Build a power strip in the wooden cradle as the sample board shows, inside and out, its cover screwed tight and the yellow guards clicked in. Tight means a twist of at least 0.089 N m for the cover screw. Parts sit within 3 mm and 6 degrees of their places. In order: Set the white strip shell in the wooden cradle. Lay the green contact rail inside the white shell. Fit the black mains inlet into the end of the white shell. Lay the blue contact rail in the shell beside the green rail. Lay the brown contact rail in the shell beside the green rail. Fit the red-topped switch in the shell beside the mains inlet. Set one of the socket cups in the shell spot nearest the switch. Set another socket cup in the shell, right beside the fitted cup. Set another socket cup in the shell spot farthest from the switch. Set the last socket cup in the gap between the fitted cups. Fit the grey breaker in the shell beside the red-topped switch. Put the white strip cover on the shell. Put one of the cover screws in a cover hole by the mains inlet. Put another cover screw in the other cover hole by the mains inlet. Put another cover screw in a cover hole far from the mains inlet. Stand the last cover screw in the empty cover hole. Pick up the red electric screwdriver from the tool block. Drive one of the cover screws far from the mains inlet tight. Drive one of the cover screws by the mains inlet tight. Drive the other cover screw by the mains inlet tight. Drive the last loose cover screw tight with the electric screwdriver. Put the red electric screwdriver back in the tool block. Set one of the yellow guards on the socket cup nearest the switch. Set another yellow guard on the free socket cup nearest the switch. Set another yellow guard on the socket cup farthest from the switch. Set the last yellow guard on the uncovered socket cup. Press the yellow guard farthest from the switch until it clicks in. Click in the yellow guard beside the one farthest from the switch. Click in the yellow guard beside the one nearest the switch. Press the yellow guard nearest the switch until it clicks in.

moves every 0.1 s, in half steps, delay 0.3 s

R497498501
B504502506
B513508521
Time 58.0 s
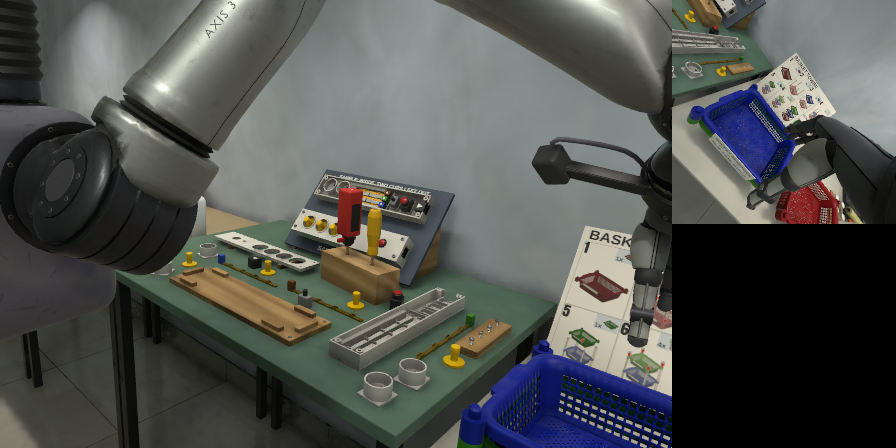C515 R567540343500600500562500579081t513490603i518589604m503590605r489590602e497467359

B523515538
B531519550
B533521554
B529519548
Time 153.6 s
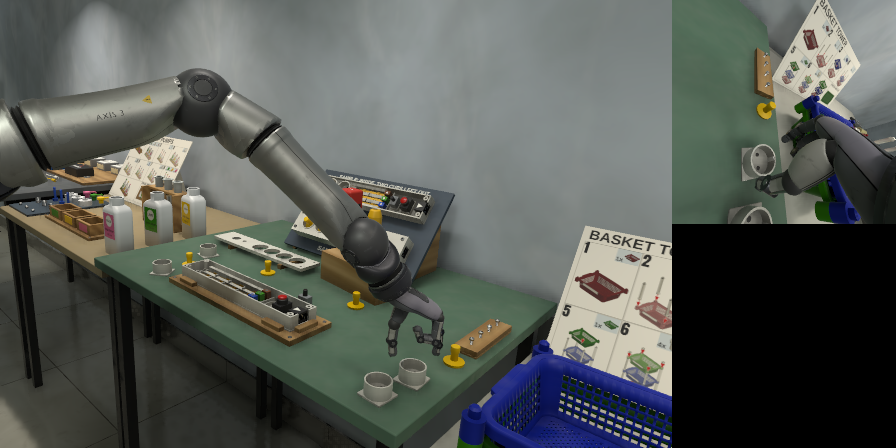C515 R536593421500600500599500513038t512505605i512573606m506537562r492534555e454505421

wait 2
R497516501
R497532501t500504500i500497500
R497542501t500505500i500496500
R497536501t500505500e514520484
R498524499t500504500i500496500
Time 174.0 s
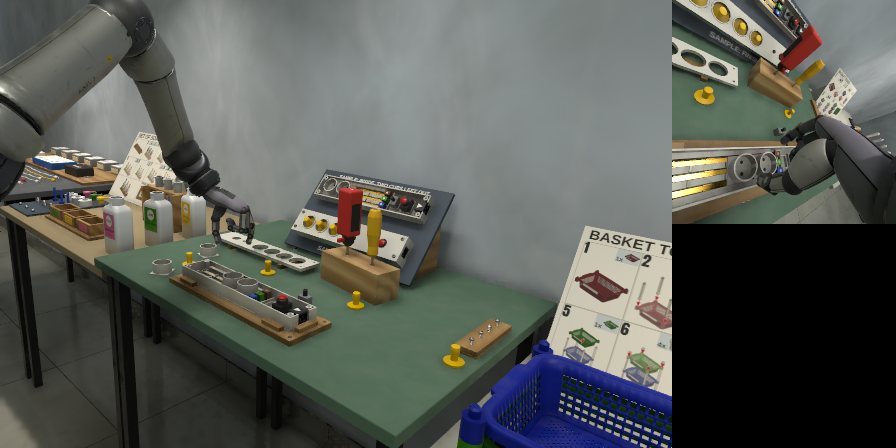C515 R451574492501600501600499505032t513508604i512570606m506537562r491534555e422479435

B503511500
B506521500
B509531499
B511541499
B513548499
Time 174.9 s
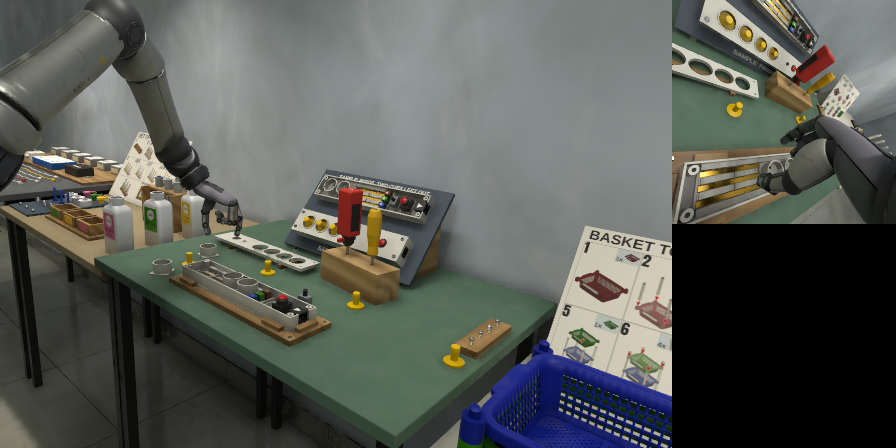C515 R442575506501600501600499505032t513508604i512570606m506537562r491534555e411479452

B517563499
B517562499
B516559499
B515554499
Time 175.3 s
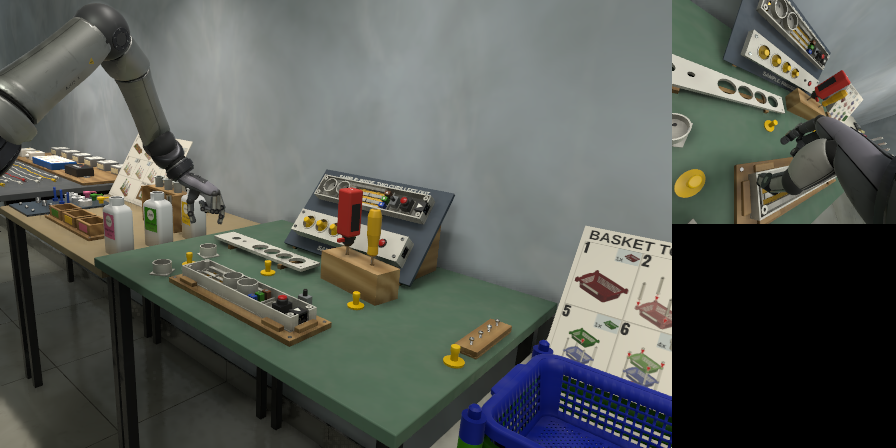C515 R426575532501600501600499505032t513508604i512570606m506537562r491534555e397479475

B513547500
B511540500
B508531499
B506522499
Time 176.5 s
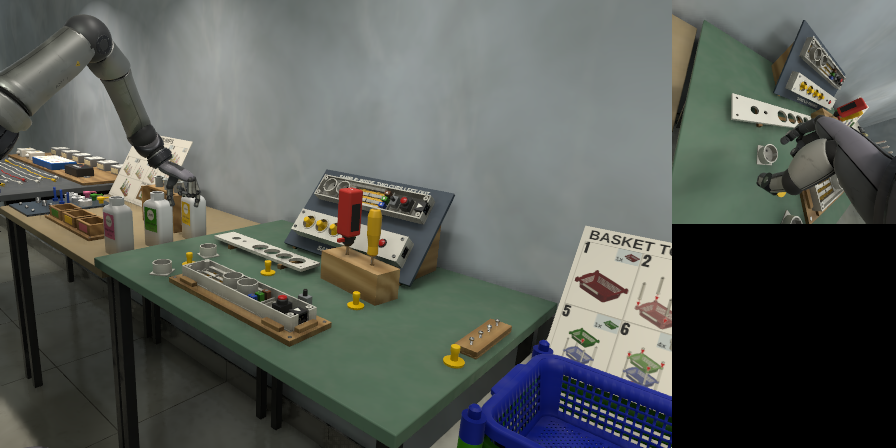C515 R403575567501600501600499504032t513508604i512570606m506537562r491534555e373479511

hold
R510498493500486500500t500497500i500504500
R523498488500468500500
R538498480500446500500
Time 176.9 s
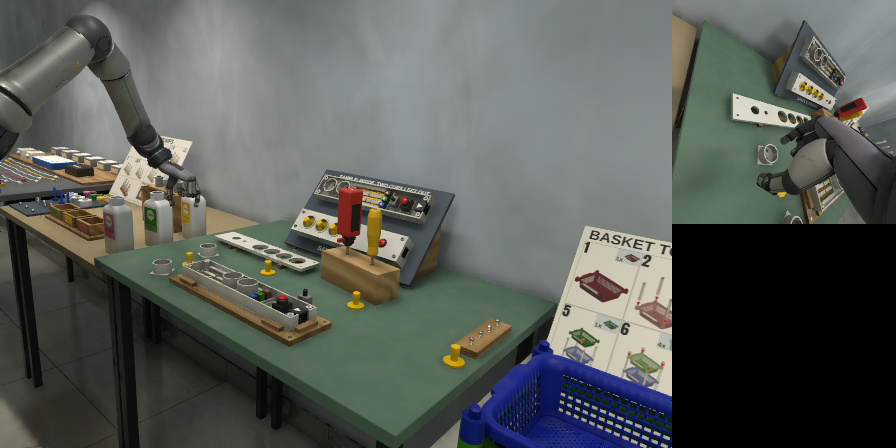C515 R403575568501600501600499504032t513508604i512570606m506537562r491534555e373479511

R547500475500430500500e538480449
R547500473500420500500e549484441
R545504474497416501500e557492438
R540512474497414501500
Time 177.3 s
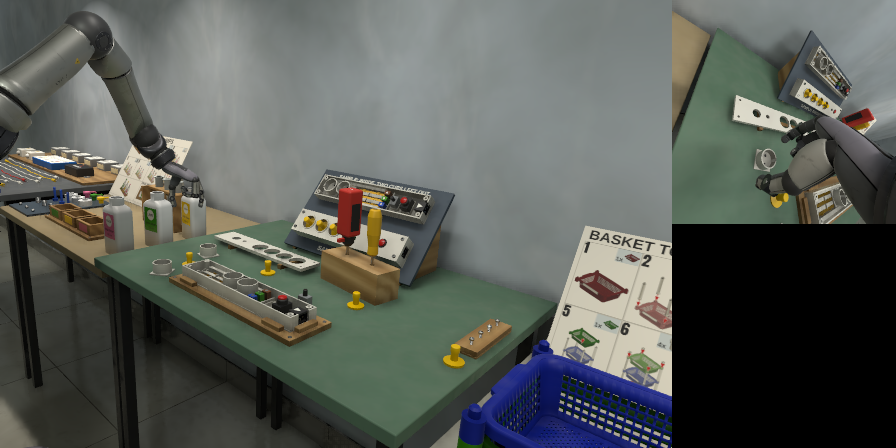C515 R406575566501600501598499519037t513506604i512573606m506537562r491534555e375478508

R537522477497412501500
R531534481500412500500
R526542486500414500500
R521550488500416500500
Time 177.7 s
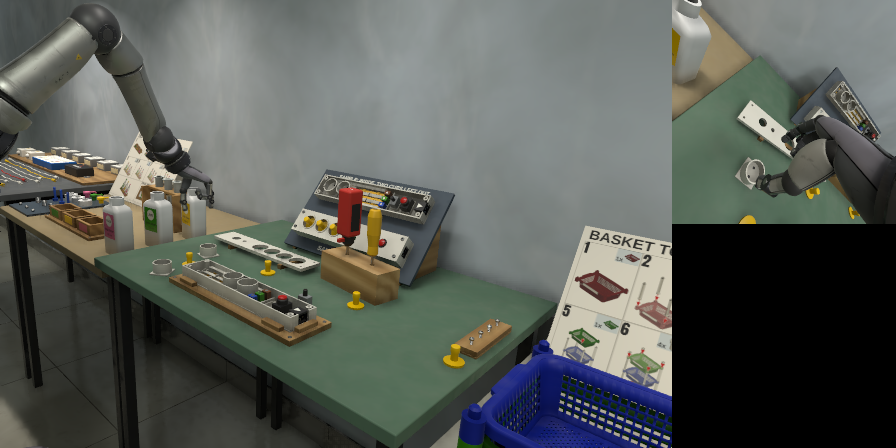C515 R414575562500600500578500562037t513506604i512573606m506537562r491534555e384476498

R514558489500420500500
R508564493500442500500
R504564495500468500500
R501544498
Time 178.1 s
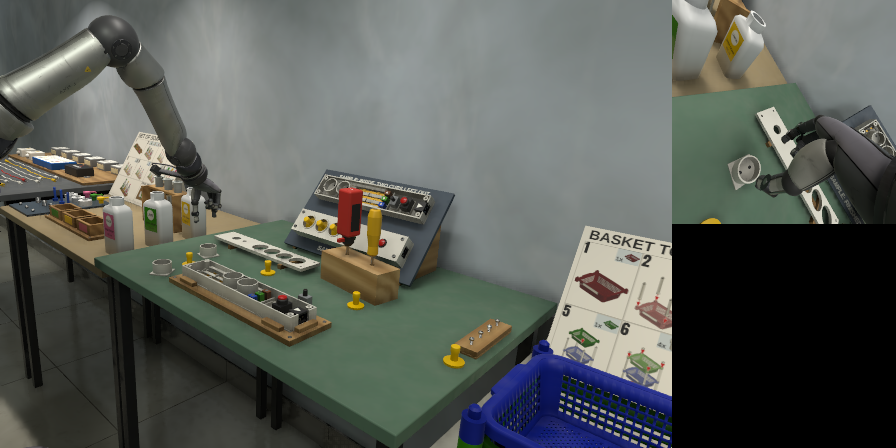C515 R419582559500600500538500592037t513506604i512573606m506537562r491534555e396483490

R500522500
hold
hold
hold
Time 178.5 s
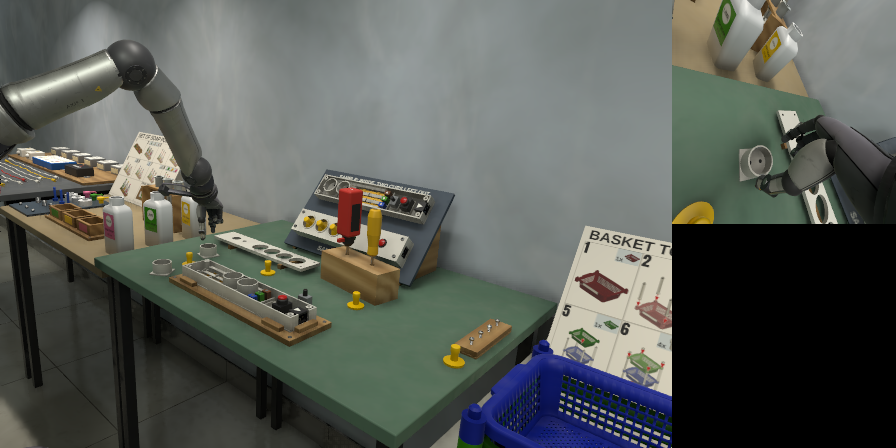C515 R421592558500600500513500599037t513506604i512573606m506537562r491534555e403492490

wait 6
R495498502
hold
hold
hold
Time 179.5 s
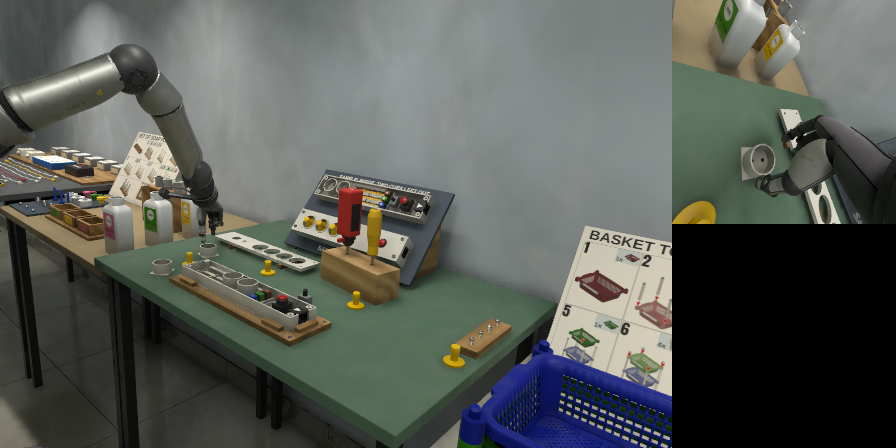C515 R421593558500600500513500599037t513506604i512573606m506537562r491534555e403493489

hold
R496518500501498498500
R496536500t500505500i500497500
R496544498t500506500i500496500
R498540499500498500500
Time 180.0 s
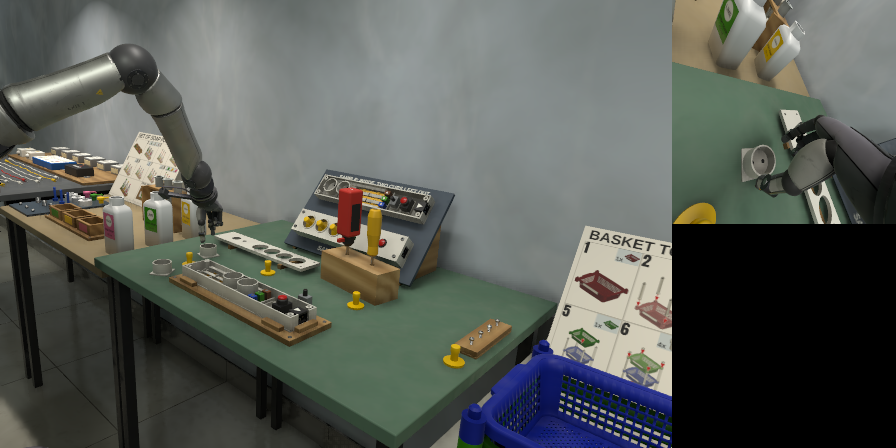C515 R420593558500600500513500599037t513506604i512573606m506537562r491534555e403493489

R496526498t500505500i500496500
Ri500496500
Rt500503500i500496500
Rt500503500i500495500
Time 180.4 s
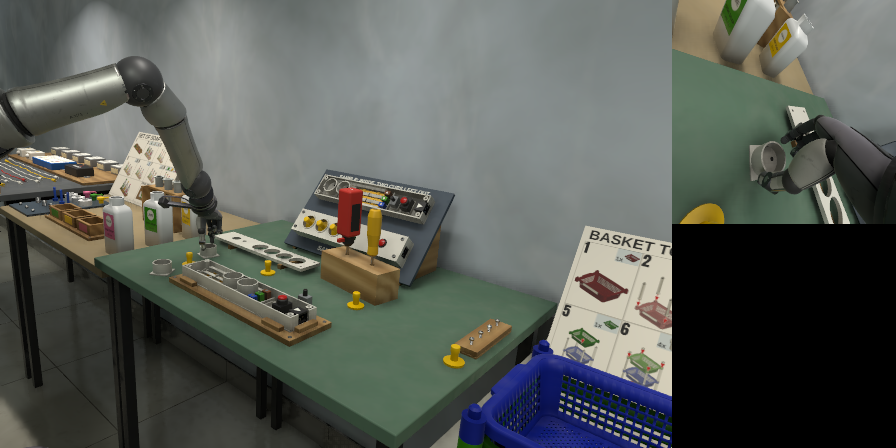C515 R420599558500600500512500599030t513510604i512570606m506537562r491534555e407499488

Rt500504500i500498500
Ri501496500
Rt500508499i501491499m500500498r500500498
Rt500512498i501487498m500500497
Rr500500498
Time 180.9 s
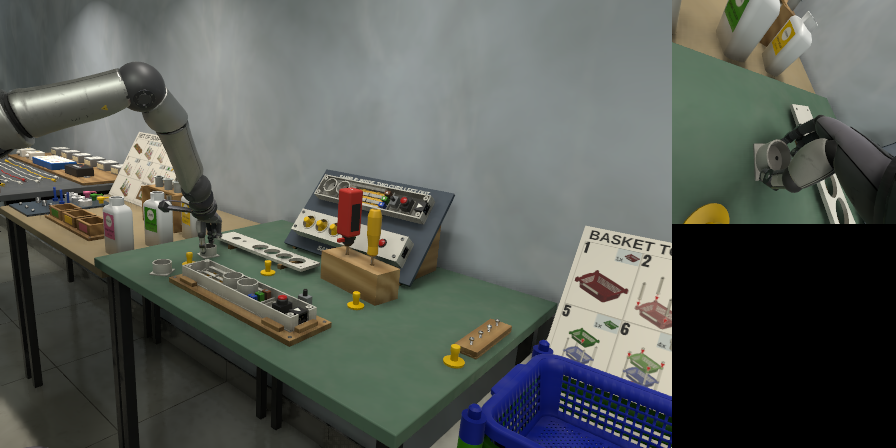C515 R420601558500600500512500599025t513514605i512566606m506537562r491534555e407501488

Rt501514497i501486497m500500497r500500498
Rt501514498m500500497r500500498
Rr500500498
R499484497m500500497r500500498
R501460494
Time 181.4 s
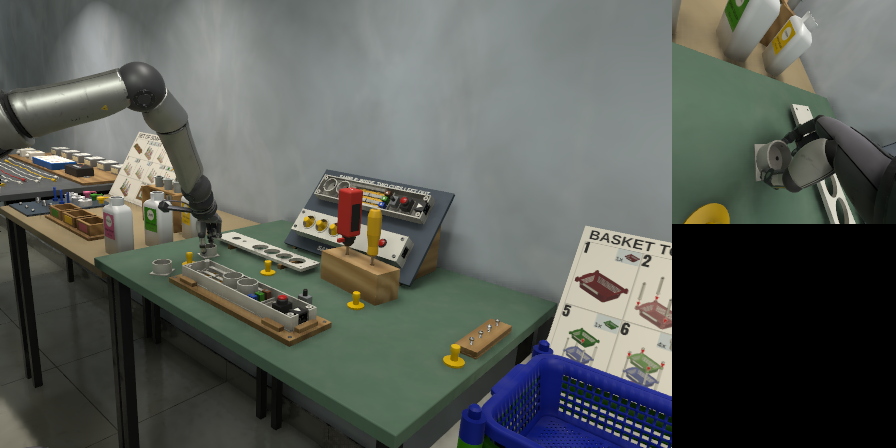C515 R420601558500600500512500599023t513515604i512564605m506537559r491534552e407501488

R506434472500496500500m500500498r500501498
R513416438501492503500m500500498r500501498e478422452
R523420401500488504500
R532438372499486508500
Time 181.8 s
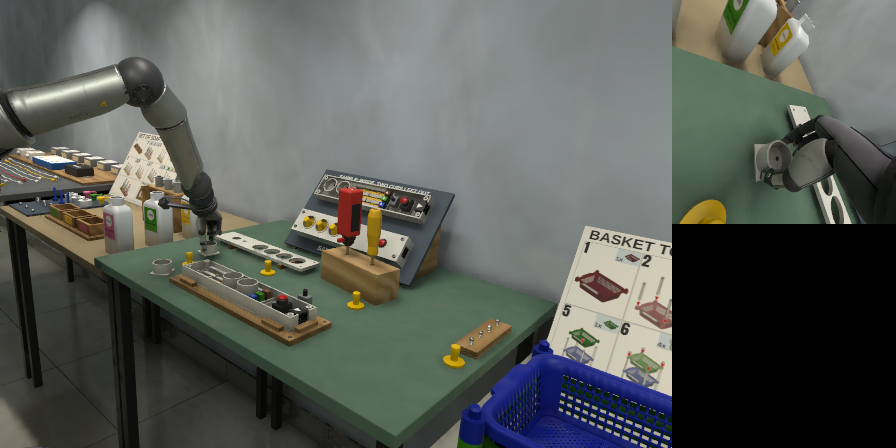C515 R420598558500600500511500599023t513514605i512564605m506537555r491534550e407499488

R536464354498484510500m500501499r500501498
R538486348498484510500e496474421
R536504349500484509500e500490436
R535518356499486508500
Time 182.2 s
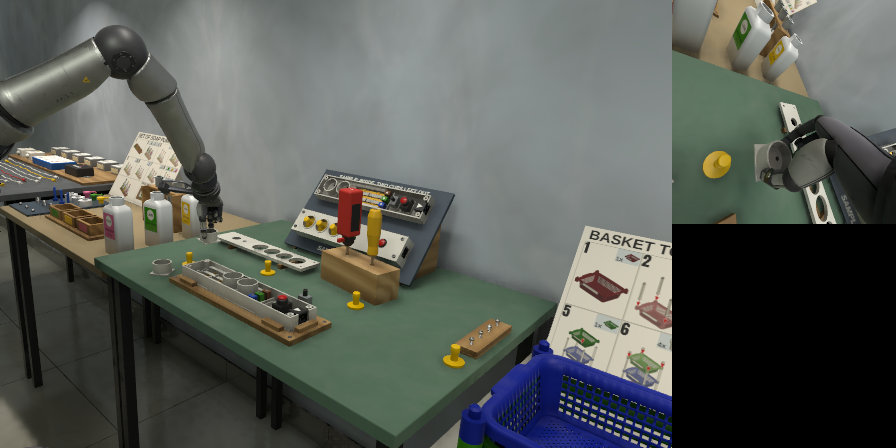C515 R425586541498600500505500600023t513514605i512564605m506537554r491535548e403487478

R528530381499488506500
R520538417498492504500
R511534452
R505522478
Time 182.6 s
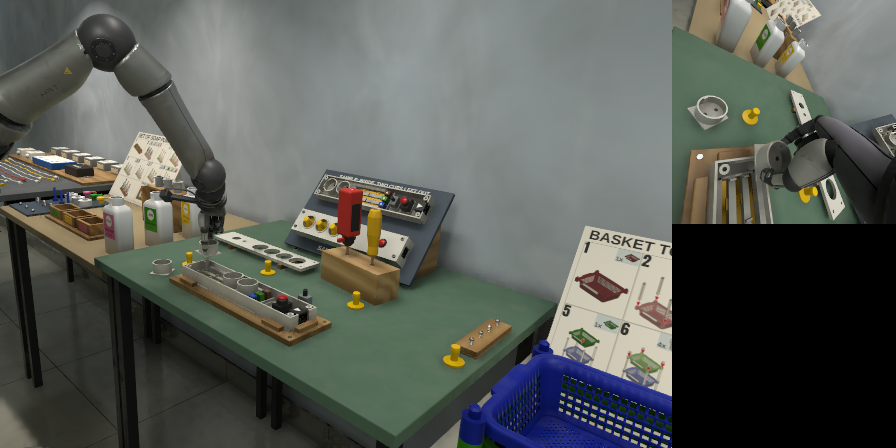C515 R431587516492600500496500600024t513514605i512564605m506538553r491536547e403484466

hold
hold
hold
hold
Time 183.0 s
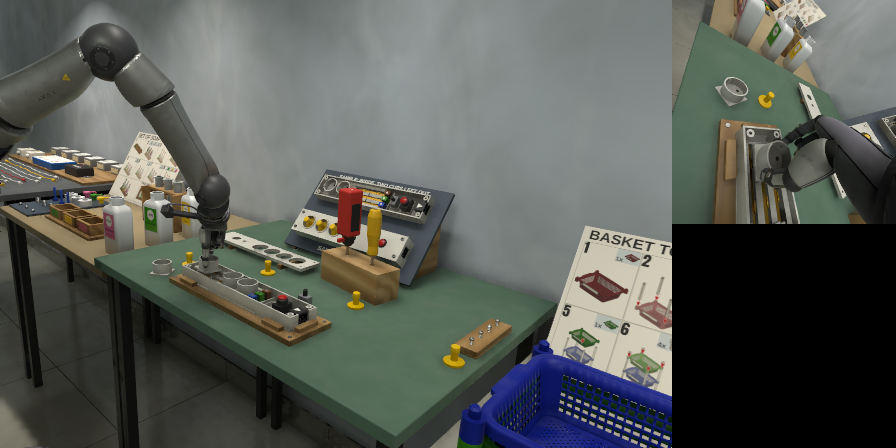C515 R433592508491600499494500600024t513514605i512564605m506538553r491536547e406488462

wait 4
R496500500
R491502500
R490504502
R492506503
R497506501
R504504502
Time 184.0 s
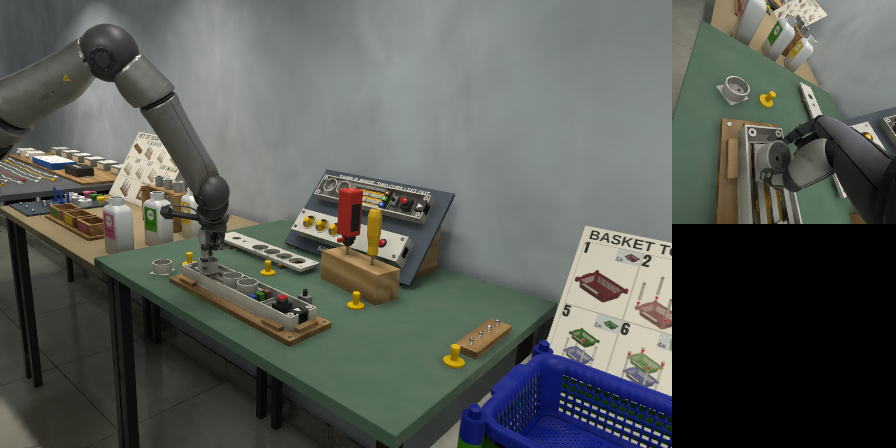C515 R433592508491600499493501600024t513514605i512564605m506538553r491536547e406488462

R508502501
R505502502499500497500
R499502502499500493500
R496504500501500487500
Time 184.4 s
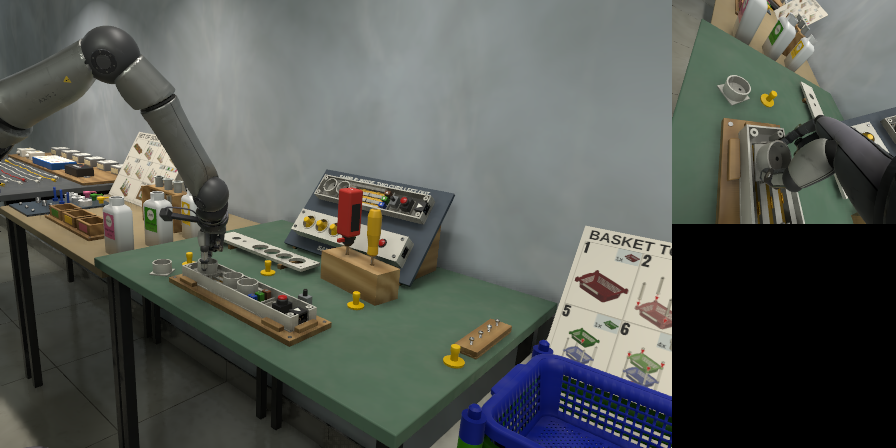C515 R433593508491600499494500600024t513514605i512564605m506538553r491536547e406489462

R491504500502500486500
R489504499501500487500e498498486
R489504499500500491500e498496495
hold
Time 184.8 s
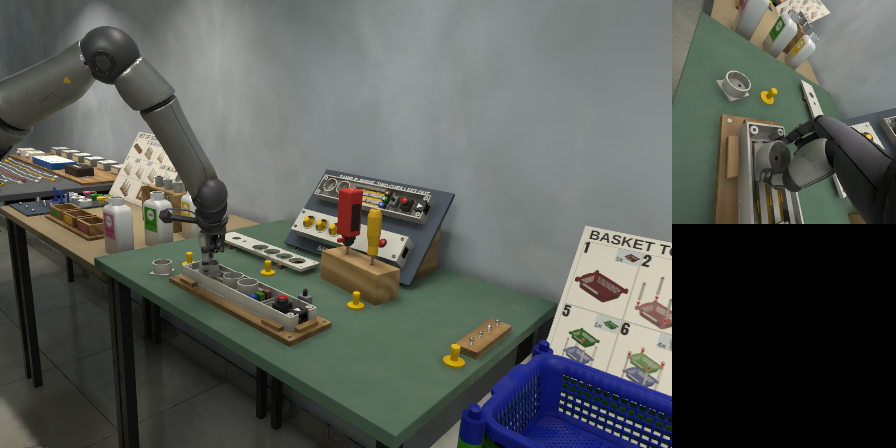C515 R433594508496600499494501600024t513514605i512564605m506538553r491536547e406489462

hold
hold
hold
hold
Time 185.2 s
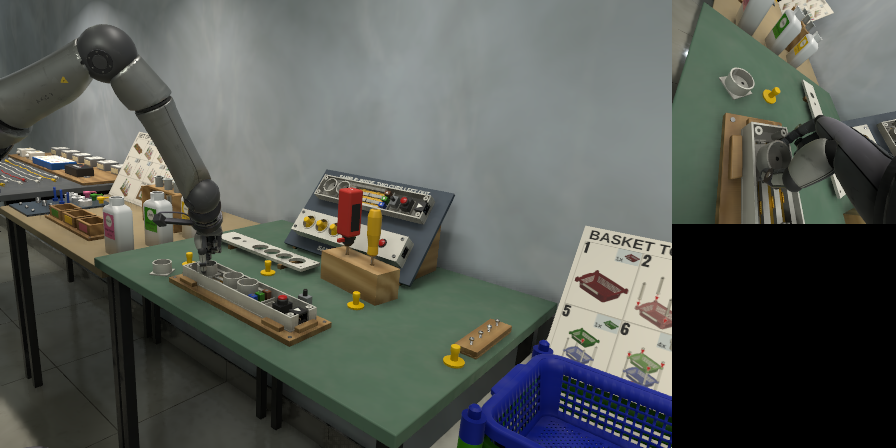C515 R432595508500600499494501600024t513514605i512564605m506538553r491536547e406489460

hold
R498500499
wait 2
Rt501509498i501492499
Rt500502500i500498500
Rt500499500i500501500
Rt500497500i500502500
Rt500496500i500503500
Rt500495500i500504500m500500501r500500501
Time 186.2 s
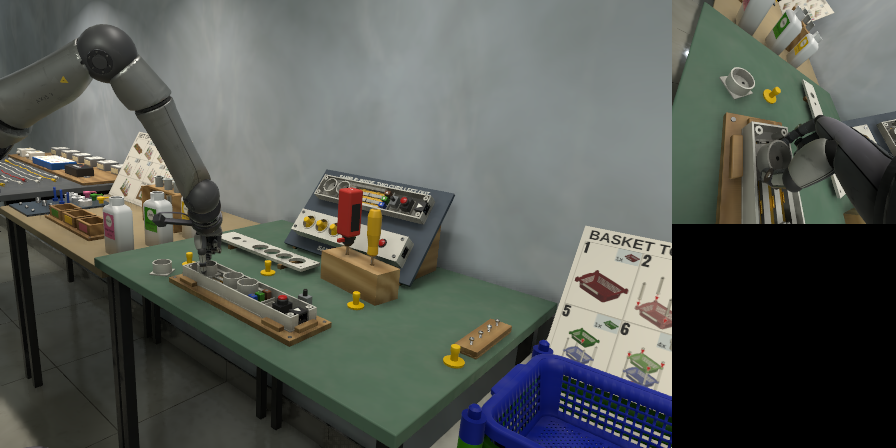C515 R432595508500600499494501600024t513515604i512565605m506538553r491536547e406489459

Ri500503500m500499504r500499504
Rm500500505
Rm500500505r500499504
Ri501500500m500500505r500499504
R496492500r500499504
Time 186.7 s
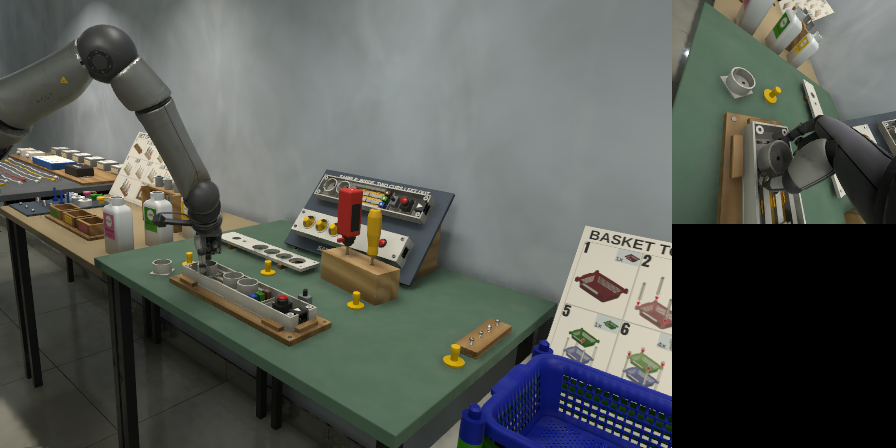C515 R432595508500600499494501600032t512509605i512570605m506537555r491535549e406489459

R492466503500496500500m500499503r500499504
R478446510500490500500t501496500i500504500
R449442525500472500500
R420454541500456500500t500497500
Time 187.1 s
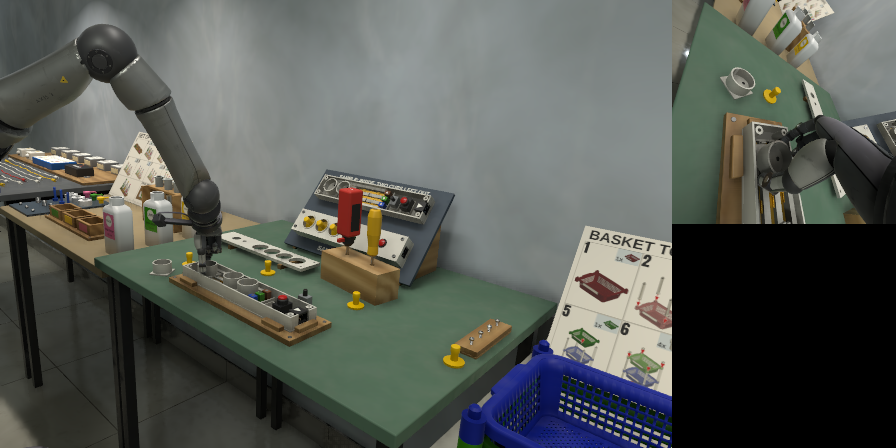C515 R432595508500600499494501600032t512509605i513570605m506537561r491534554e406489459

R402474550500442500500i500501500
R396490554502438501500
R395510553502436501500
R401524547501442503500
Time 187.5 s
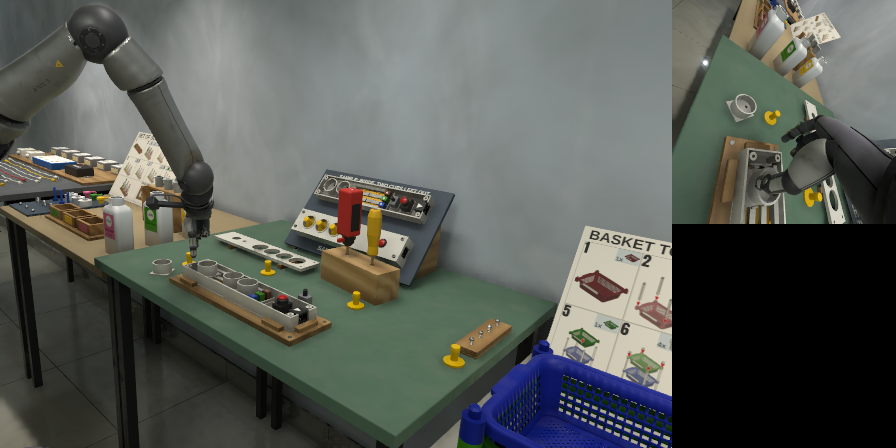C515 R423586512501600499477501597037t513505605i513574605m506536562r491534556e401481463

R424540538500454500500
R449544525500470500500e512530545
R473532512e509524528
hold
